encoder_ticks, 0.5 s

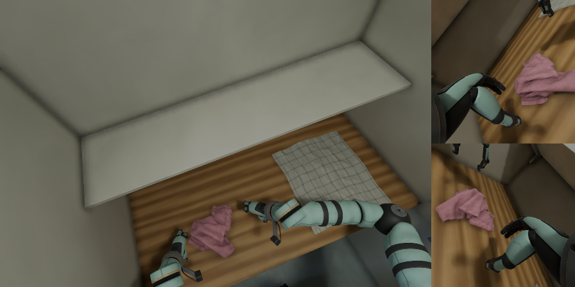R joints 55 49 -50 111 72 -83 63, 500 -107 134, 0 0 -100, 88 48 0, 60, tips 13 3 104, 18 75 106, 3 76 105. L joints 76 65 -79 110 70 -59 70, 522 167 133, 0 0 -100, -93 37 0, 59, tips 13 -4 105, 18 -75 105, 4 -75 105. Torso joints 279. Base. Camera 333 36 1003, 50 -15 -85, -45 -88 -11
2678,2604,1483,3316,2865,1101,2766,60,13,3,104,18,75,106,3,76,105,2912,2784,1148,3300,2847,1380,2847,59,13,-4,105,18,-75,105,4,-75,105,279,0,0,2048

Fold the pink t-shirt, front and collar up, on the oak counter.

2636,2576,1484,3331,2760,1169,2740,44,13,12,104,18,67,105,3,68,105,2912,2784,1148,3300,2847,1380,2847,59,13,-3,105,18,-75,106,4,-75,105,279,0,0,2048
